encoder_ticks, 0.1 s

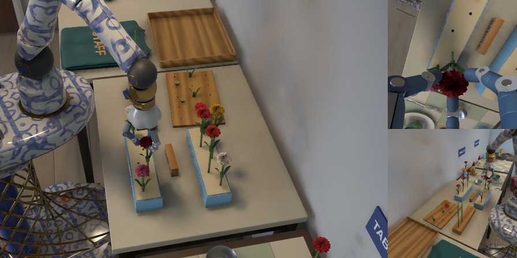R joints 54 17 -13 111 6 53 -45, 233 -368 220, 2 1 -100, 90 -43 1, 35, tips 0 -24 146, 23 13 146, -23 14 146. Torso joints 566. Base. Camera -184 -1195 1225, 40 57 -72, 84 -54 4
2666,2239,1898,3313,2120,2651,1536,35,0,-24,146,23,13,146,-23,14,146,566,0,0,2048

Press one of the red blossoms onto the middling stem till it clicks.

2665,2240,1898,3313,2119,2651,1536,21,0,-17,143,10,8,141,-11,8,141,566,0,0,2048
